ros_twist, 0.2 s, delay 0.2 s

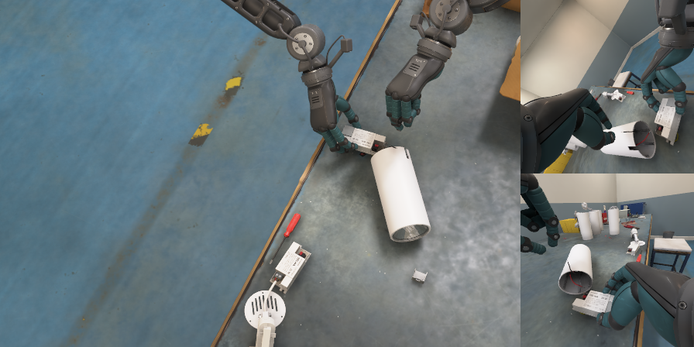R 454 239 36, -7 62 -78, 99 10 -1, 34, tips 14 22 124, 23 71 125, 6 71 125, -10 43 56. L 458 341 150, 39 21 -90, -85 45 -27, 0, tips 16 -36 124, 17 -56 124, 6 -43 74, -10 -40 66. Base. Camera 1242 498 1352, -42 -27 -87, -42 90 -8

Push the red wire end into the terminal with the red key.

right_twist: {linear: {x: 0.000, y: 0.000, z: 0.000}, angular: {x: 0.00, y: 0.00, z: 0.00}}
right_gripper: {position: 0.019}
right_thumb: {thumb_x: 0.000, thumb_y: 0.000, thumb_z: 0.000}
right_index: {index_x: 0.000, index_y: 0.000, index_z: 0.000}
right_middle: {middle_x: 0.000, middle_y: 0.000, middle_z: 0.000}
right_ring: {ring_x: 0.000, ring_y: 0.000, ring_z: 0.000}
left_twist: {linear: {x: -0.050, y: -0.039, z: -0.073}, angular: {x: -0.18, y: -0.60, z: 0.29}}
left_gripper: {position: 0.004}
left_thumb: {thumb_x: 0.000, thumb_y: 0.000, thumb_z: 0.000}
left_index: {index_x: 0.000, index_y: 0.000, index_z: 0.000}
left_middle: {middle_x: 0.000, middle_y: 0.000, middle_z: 0.000}
left_ring: {ring_x: 0.000, ring_y: 0.000, ring_z: 0.000}
cmd_vel: {linear: {x: 0.000, y: 0.000}, angular: {z: 0.00}}
